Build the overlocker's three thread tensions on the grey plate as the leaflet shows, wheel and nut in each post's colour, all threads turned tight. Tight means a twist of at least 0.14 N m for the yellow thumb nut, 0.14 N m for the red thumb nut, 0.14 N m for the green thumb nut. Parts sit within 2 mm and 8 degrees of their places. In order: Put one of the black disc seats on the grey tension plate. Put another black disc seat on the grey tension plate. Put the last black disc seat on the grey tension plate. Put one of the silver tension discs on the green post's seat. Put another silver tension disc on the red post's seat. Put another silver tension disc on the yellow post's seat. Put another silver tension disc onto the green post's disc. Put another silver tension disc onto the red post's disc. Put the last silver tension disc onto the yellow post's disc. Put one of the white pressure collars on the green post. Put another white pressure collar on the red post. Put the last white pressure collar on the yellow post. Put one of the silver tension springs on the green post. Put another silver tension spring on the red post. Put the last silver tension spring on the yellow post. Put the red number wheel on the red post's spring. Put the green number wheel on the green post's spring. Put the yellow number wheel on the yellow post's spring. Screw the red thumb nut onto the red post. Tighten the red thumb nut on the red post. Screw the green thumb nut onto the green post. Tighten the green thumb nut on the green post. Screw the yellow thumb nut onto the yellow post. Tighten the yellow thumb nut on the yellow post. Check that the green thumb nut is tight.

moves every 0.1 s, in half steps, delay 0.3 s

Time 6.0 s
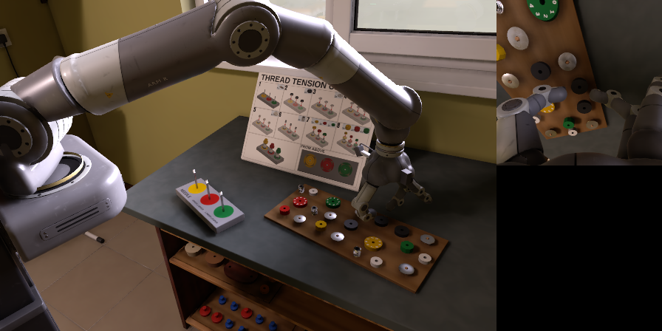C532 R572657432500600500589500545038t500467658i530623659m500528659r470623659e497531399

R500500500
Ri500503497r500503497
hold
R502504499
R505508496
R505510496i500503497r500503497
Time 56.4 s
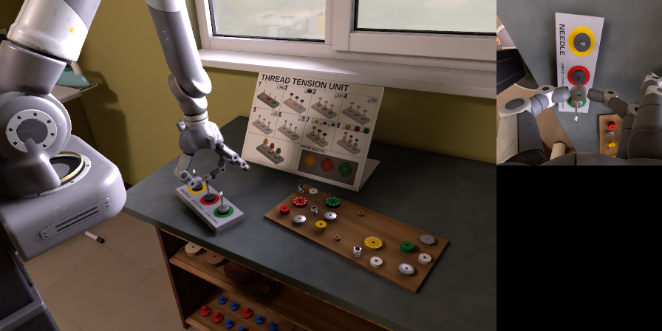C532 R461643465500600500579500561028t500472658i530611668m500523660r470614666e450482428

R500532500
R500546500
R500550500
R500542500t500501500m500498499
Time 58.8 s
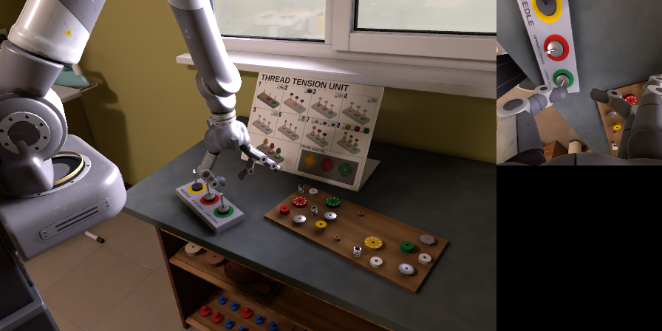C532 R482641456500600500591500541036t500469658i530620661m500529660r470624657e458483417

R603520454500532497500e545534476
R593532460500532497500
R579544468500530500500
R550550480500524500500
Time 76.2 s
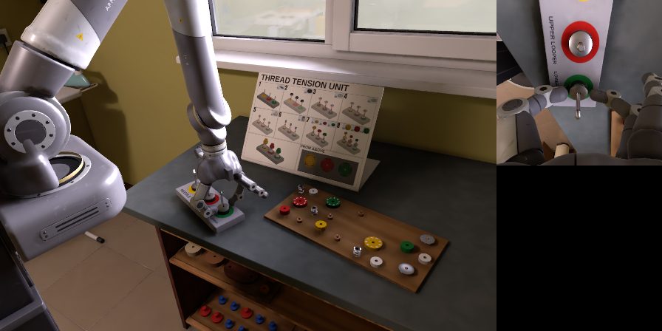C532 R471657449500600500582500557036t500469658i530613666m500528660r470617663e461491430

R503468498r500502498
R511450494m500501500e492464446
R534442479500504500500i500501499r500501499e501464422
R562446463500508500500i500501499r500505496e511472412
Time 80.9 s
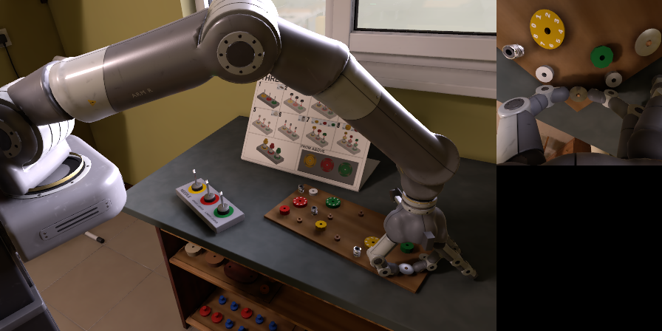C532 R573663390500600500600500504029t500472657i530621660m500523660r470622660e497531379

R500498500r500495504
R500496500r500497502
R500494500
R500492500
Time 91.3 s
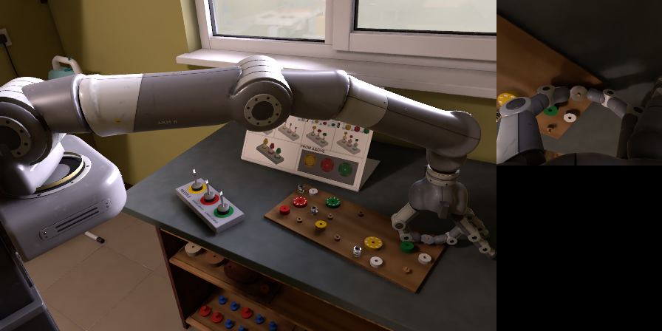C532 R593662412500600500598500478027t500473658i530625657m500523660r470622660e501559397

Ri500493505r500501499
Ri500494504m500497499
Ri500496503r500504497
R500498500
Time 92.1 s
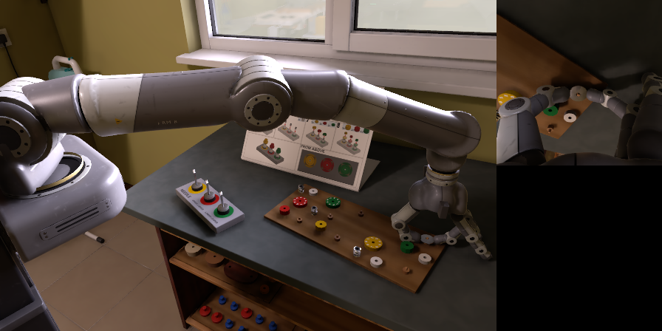C532 R593662412500600500598500478026t500473657i530611667m500522660r470614666e501559397

R496482501
R482468509500496500500
R463456518500492500500
R442464526500490500500
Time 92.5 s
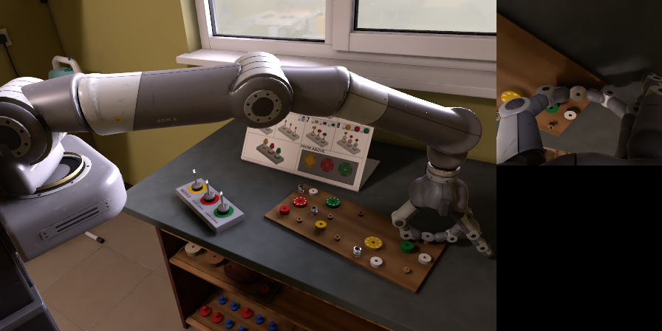C532 R593660412500600500598500478026t500473657i530611668m500522660r470615665e501557397

R425480534500488500500
R415488539500486500500e477410500
R402488546500484500500e473414500
R390488550500482503500
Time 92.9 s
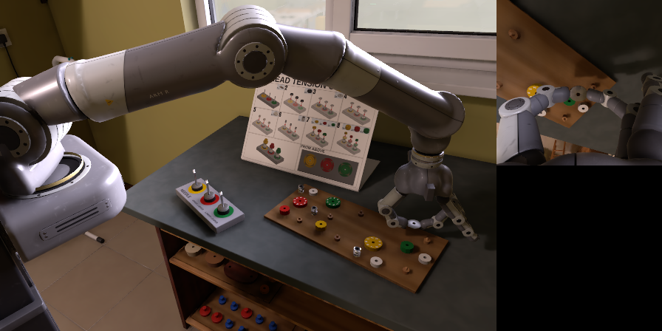C532 R583653416500600500599500484026t500473657i530611668m500522660r470615665e499539396

R387486553500482503500
R387486553500482503500
R384488552500482503500
R386488551500482503500
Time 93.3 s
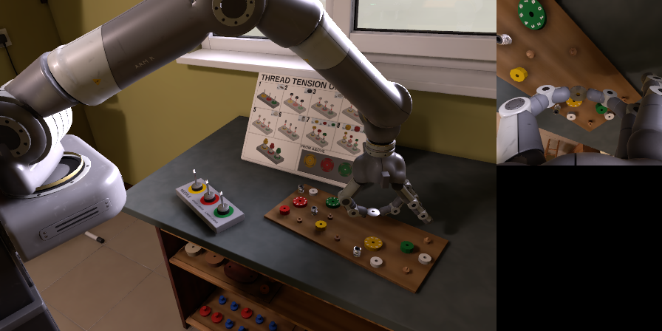C532 R561650427501600500600499497026t500473657i530611668m500522660r470615665e493519397

R387486553500482503500
R389486552500484503500e459454526
R389488552501484502500e460458527
R389488552501482502500e459460531
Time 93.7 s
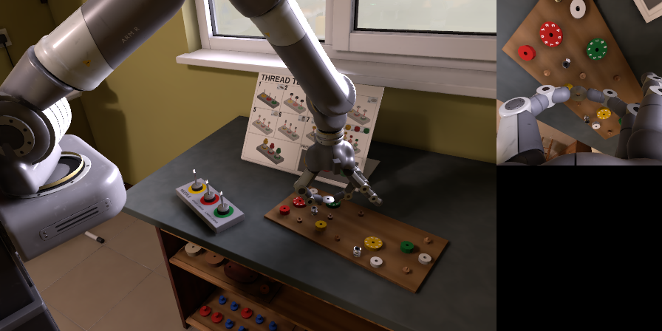C532 R537647438501600500599499511026t500473657i530611668m500522660r470615665e484504403

R387486553498482501500e457464535
R387486553498482501500e455468537
R387486553500482503500
R389486552500482503500
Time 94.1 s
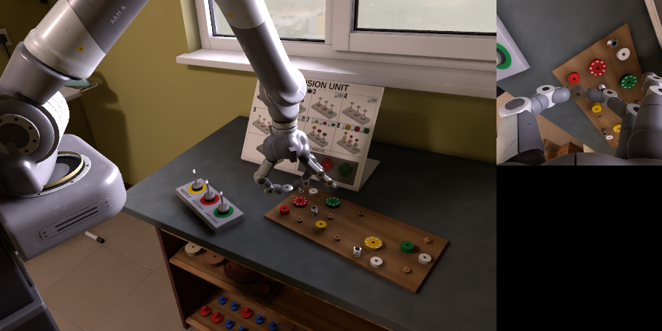C532 R512645450501600500597499524026t500473657i530611668m500522660r470615665e474494410

R389486552500482500500
R387486553500482500500
R387488553500482503500
R389488552500482503500
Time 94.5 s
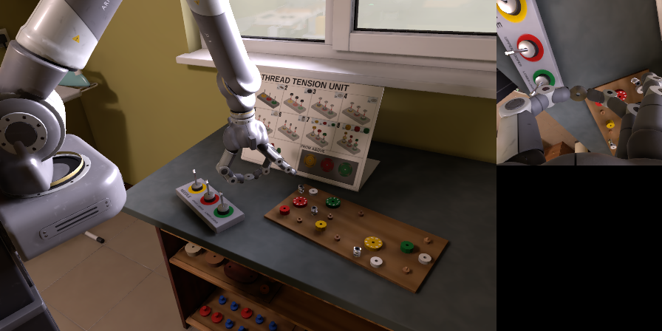C532 R487641462501600500593500537026t500473657i530611668m500522660r470615665e464487418

R390488550501482502500
R402496546500484500500
R431516532500486500500e481510534
R463528518501490502500e499518528
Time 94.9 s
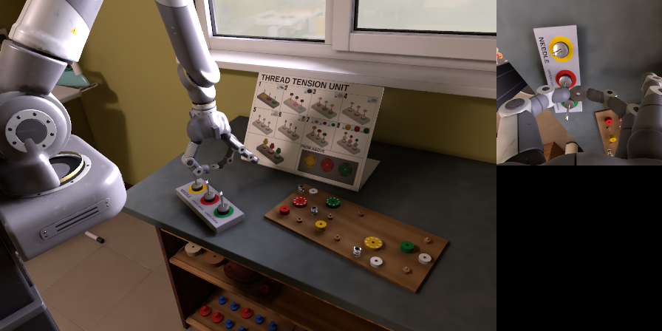C532 R463639474500600500587500550026t500473657i530611668m500522660r470615665e451483428

R486518505e504512515
hold
hold
hold
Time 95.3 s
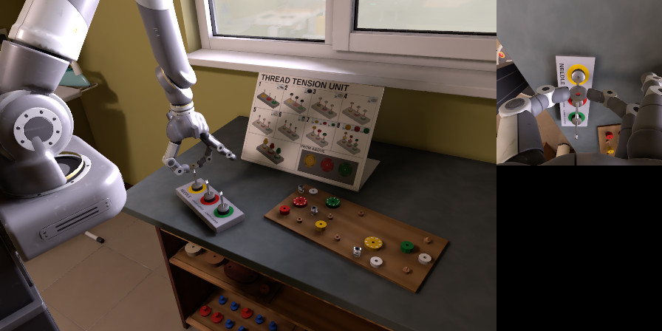C532 R450642480500600500582500557026t500473657i530611668m500522660r470615665e445484436

hold
R501504502
R503508500
R503510500
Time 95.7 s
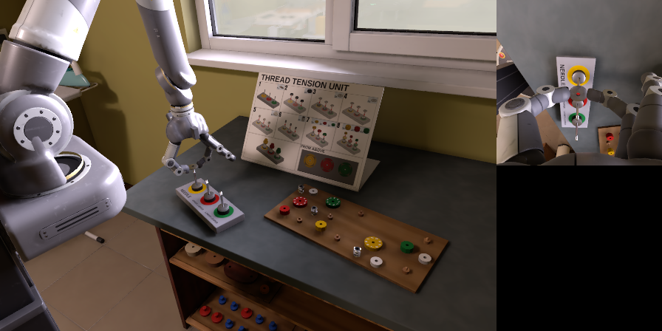C532 R450642480500600500582500557026t500473657i530611668m500522660r470615665e445484436

R500510500
R497510500
R500514500
R502530499
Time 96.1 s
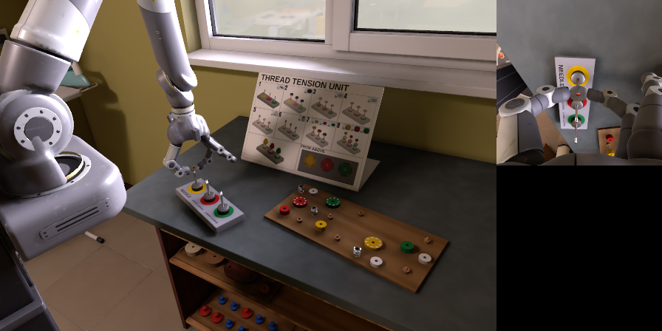C532 R450644480500600500582500557026t500473657i530611668m500522660r470615665e446485437

R500546500
R500550500
R500542500t500502500m500498500
R500524500t500500501i500503498m500501500r500504496
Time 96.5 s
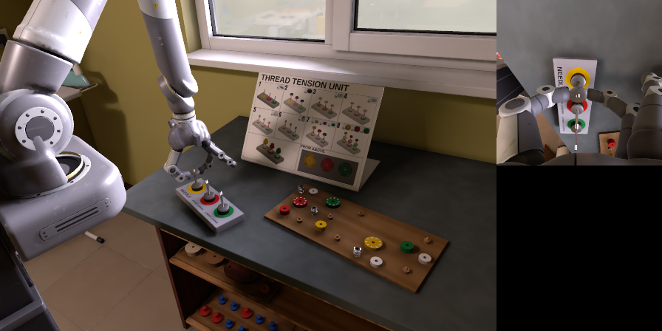C532 R450649480500600500582500557025t500473657i530611668m500521660r470615665e447488440

R500508500t500497501i500509493m500506501r500508493
Rt500495501i500513490m500510502r500509492
Rt500495500i500511491m500511503r500509493
Rm500509502r500507494
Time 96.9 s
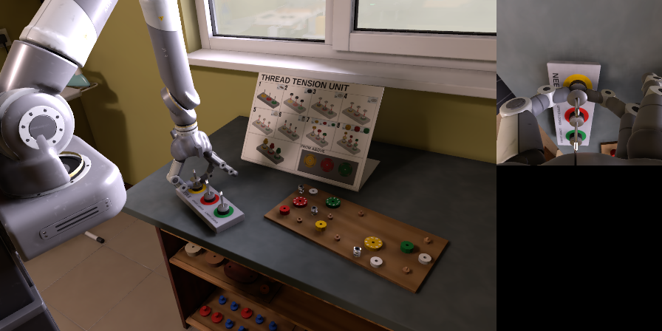C532 R450656480500600500582500557021t500474658i530612667m500518658r470615665e447494447

Rm500503501
Rm500501500r500503497
hold
R500496500
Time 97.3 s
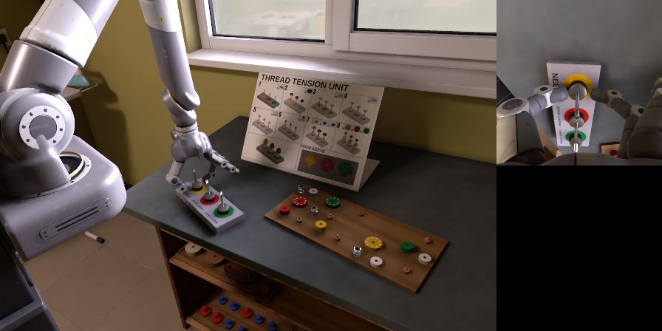C532 R450656480500600500582500557037t500469658i530624657m500529660r470623659e447494447

R500488500
R499468498
R502444499t500501500
R513420490t500503500i500497503m500497499r500497503
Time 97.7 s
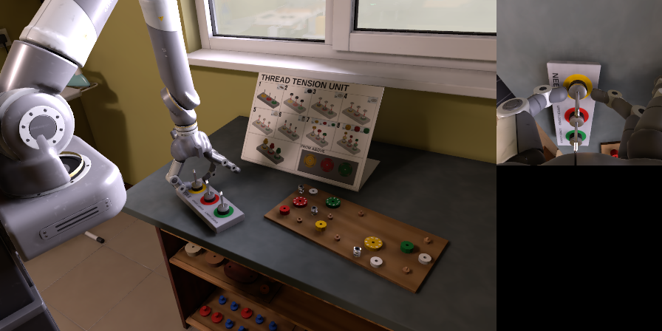C532 R450656480500600500582500557038t500469658i530624657m500529660r470625657e447494447

R530412477498502501500i500501500m500498500r500501500
R557436457i500498502m500497499r500498502
R583472440498502501500i500494505m500498499r500497503
R594502432498504501500t500499500i500499500m500499500r500500499e548502444
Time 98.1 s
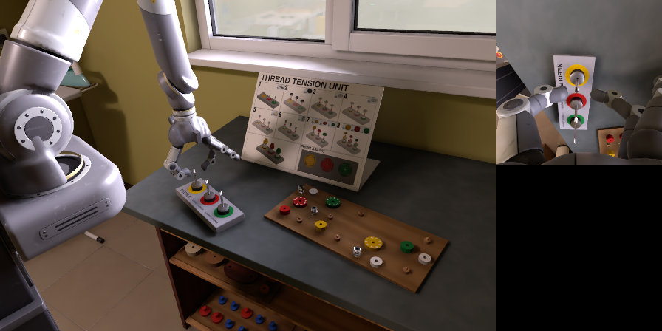C532 R452642479501600501582499557035t500470658i530624658m500528660r470624658e446486438

R595514430500504500500t500499500i500502498m500500501r500502498
R595518430500504500500t500499500
R593518430t500501500i500503498
R595518430499504498500t500501500
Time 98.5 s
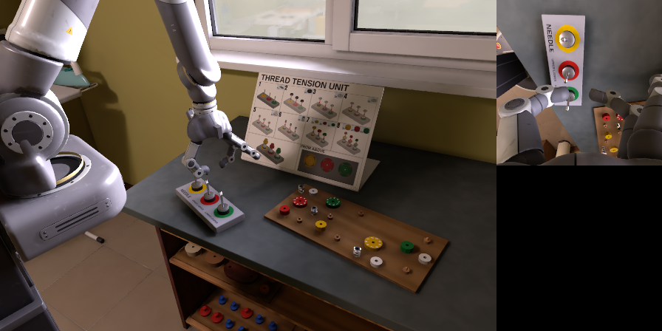C532 R469637465500600500583500555032t500471658i530621660m500526659r470622659e452481422

R594518429
R594518432500504500500
R594518432
R594518432499502498500e545530446
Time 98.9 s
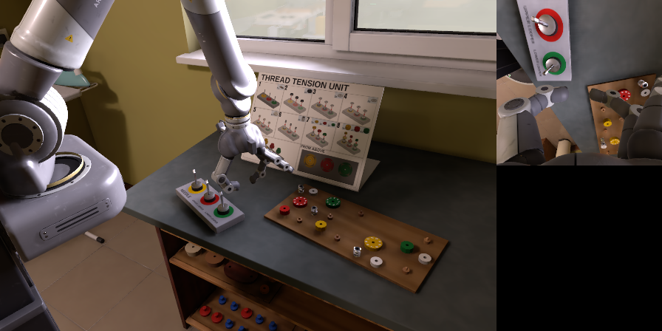C532 R490641450500600500585500553033t500471658i530625657m500527660r470625657e463484412

R595518430500504497500
R595518430
R593518430499504498500
R593518430
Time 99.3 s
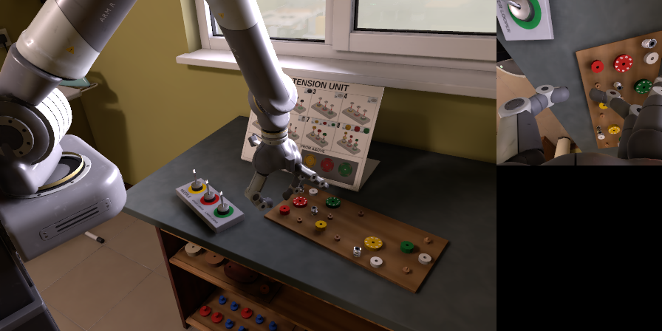C532 R511645434500600500586500552032t500471658i530625657m500527660r470625657e473491400

R594516432500504500500
R594516432
R592518433500502497500
R591518434500504497500
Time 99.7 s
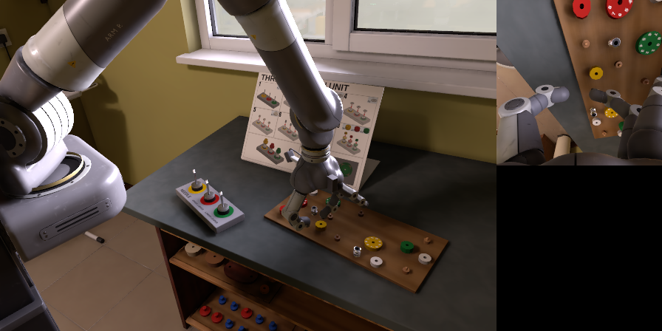C532 R531649419499600500587501549032t500471658i530625657m500527660r470625657e481499389

R585518436
R565520451499502498500e522548473
R541522469499502498500
R519512488
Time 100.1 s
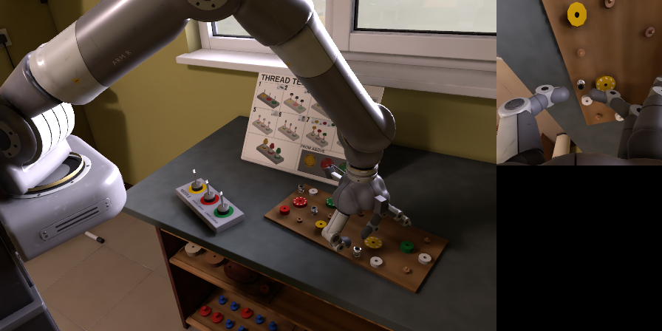C532 R551653404499600500588500547032t500471658i530625657m500527660r470625657e488510380

R506504495
R500500500
hold
hold
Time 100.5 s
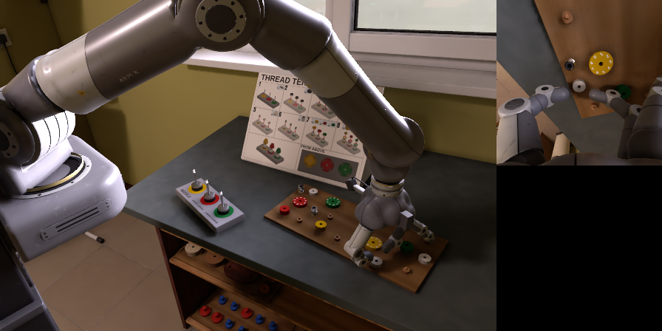C532 R559656398499600500589500546032t500471658i530625657m500527660r470625657e492519375

hold
R500508500
R500516500
R500522500
R500522500
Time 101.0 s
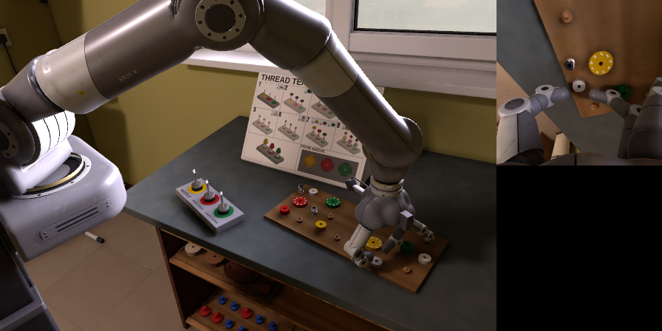C532 R559657398500600500589500546032t500471658i530625657m500527660r470625657e492518375

R500516500
R501510502
hold
hold
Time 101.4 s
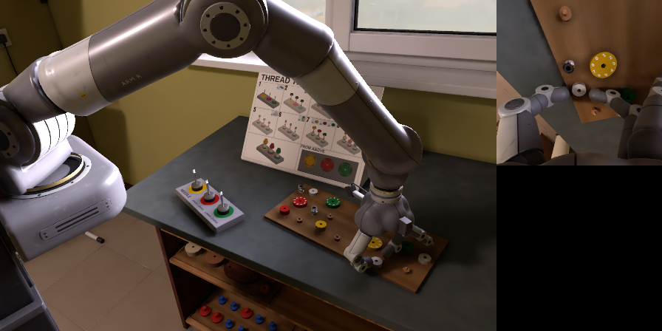C532 R559661397500600500589500546032t500471658i530625657m500527660r470625657e493521376

Rt500504500m500496500
Rt500505500m500495500
Rm500495500
Rt500503500m500495500
